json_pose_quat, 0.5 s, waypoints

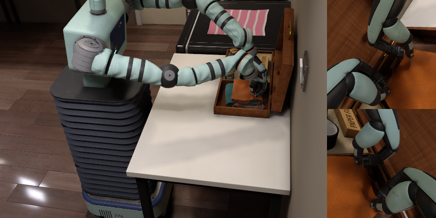R 673 -17 59, -14 0 -99, 89 45 -12, 0, tips 13 30 105, 14 43 105, 3 40 105. L 668 59 64, -14 0 -99, -94 32 13, 0, tips 14 -37 102, 18 -49 104, 4 -48 103. Base. Camera 692 -1387 1087, -23 75 -62, 97 22 -10
{"right": {"position": [0.673, -0.017, 0.059], "rotation": [0.056, -0.525, -0.848, 0.038], "gripper": 0.000, "thumb": [0.013, 0.030, 0.105], "index": [0.014, 0.043, 0.105], "middle": [0.003, 0.040, 0.105]}, "left": {"position": [0.668, 0.059, 0.064], "rotation": [0.056, 0.581, -0.811, -0.039], "gripper": 0.000, "thumb": [0.014, -0.037, 0.102], "index": [0.018, -0.049, 0.104], "middle": [0.004, -0.048, 0.103]}, "base": [0.000, 0.000, 0.000]}

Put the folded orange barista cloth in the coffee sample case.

{"right": {"position": [0.685, -0.017, 0.056], "rotation": [0.025, -0.526, -0.850, 0.018], "gripper": 0.014, "thumb": [0.012, 0.027, 0.104], "index": [0.018, 0.053, 0.105], "middle": [0.003, 0.053, 0.105]}, "left": {"position": [0.680, 0.060, 0.061], "rotation": [0.026, 0.582, -0.812, -0.017], "gripper": 0.017, "thumb": [0.013, -0.025, 0.104], "index": [0.018, -0.054, 0.106], "middle": [0.004, -0.054, 0.105]}, "base": [0.000, 0.001, 0.000]}
